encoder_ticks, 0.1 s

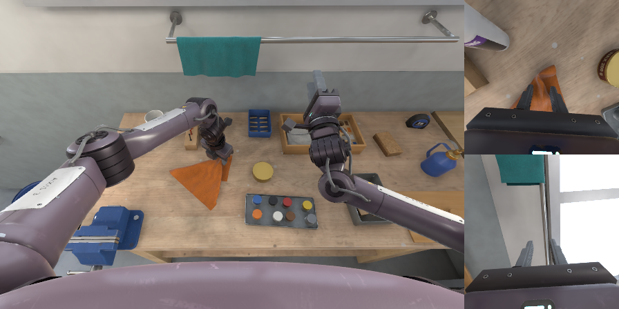R joints 27 55 -64 116 57 -25 -56, 601 -221 383, 98 0 17, -17 0 98, 34. L joints 62 8 -82 45 -66 -21 85, 574 46 37, 8 -7 -99, -58 -82 1, 34. Torso joints 920. Base. Head 0 56. Camera 128 -2 739, 55 0 -83, 0 -100 0
2355,2670,1324,3363,2692,1762,1414,34,2757,2136,1112,2566,1302,1811,3012,34,920,0,0,2048,2048,2686

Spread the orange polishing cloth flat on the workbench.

2368,2686,1299,3375,2688,1727,1426,34,2761,2140,1113,2576,1294,1809,3014,34,921,0,0,2048,2047,2686
